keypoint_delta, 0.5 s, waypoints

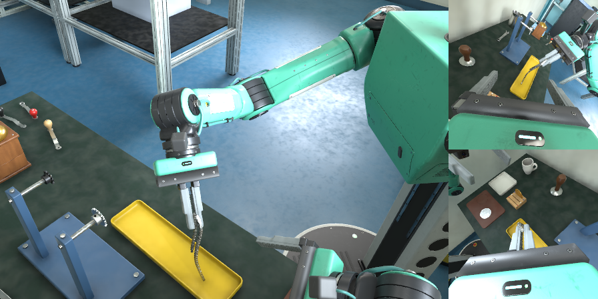R -28 559 422, 20 71 -68, -95 -1 -30, 5. L 70 520 289, -77 46 43, 32 -29 90, 110. Camera 1584, 3 67 74, 100 -5 0

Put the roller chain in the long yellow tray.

R411609576496500499506500502 L500500500500500500500500500
